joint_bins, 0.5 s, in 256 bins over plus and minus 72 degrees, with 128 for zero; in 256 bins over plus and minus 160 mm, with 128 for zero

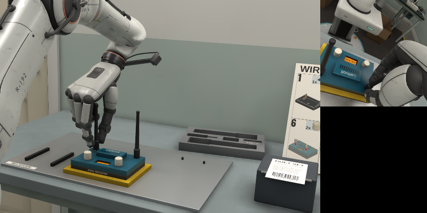R joints 0 41 65 -41 141 147, 595 29 71, -1 0 -100, -93 37 1, 4, tips 20 50 176, 22 86 178, 9 64 89, -14 61 79, -31 59 72. Torso joints 371. Base. Camera -298 -369 396, 94 25 -24, 26 -96 4

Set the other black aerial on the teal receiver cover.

118 128 125 95 142 93 7 128 128 128 128 128 128 128 128 128 128 128 128 128 128 128 128 128 128 128
